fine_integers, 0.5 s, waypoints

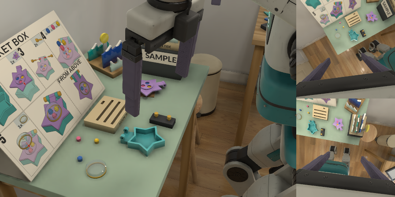R 292 -87 325, 0 0 -100, 0 -100 0, 128. L 326 405 309, 11 -11 -99, -38 -92 6, 128. Base. Camera 196 850 630, 26 -76 -60, -95 -32 -1
29200,-8677,32472,-31383,29,31,12800,32648,40459,30858,29926,-5846,1927,12800,0,0,0

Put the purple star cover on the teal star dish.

29230,-8610,32498,-31397,23,15,12800,30607,42688,26383,27005,-11149,2870,12800,-18,0,2
